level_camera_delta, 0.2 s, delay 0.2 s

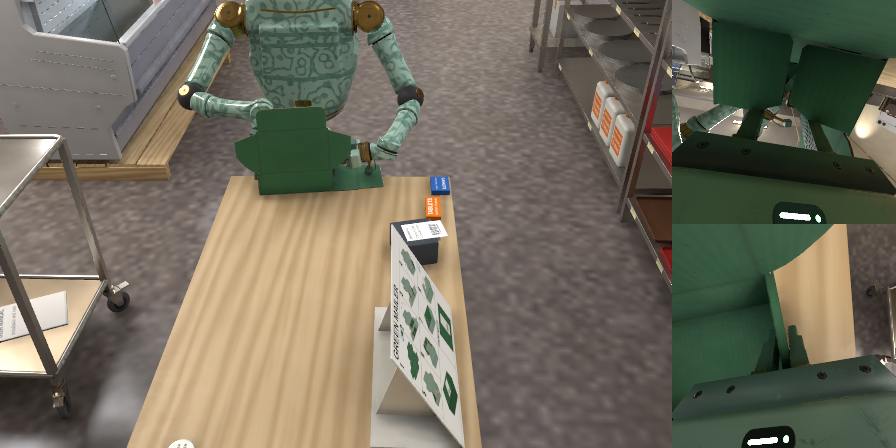R -298 1137 1875, -7 86 -51, -99 -12 -6, 14. L -83 1094 1902, -98 17 7, -7 -1 -100, 48. Base. Camera 1176, -2 58 81, 100 4 0

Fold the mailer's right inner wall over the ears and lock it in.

R496503499501500490486 L500492501501500499501 B500500500
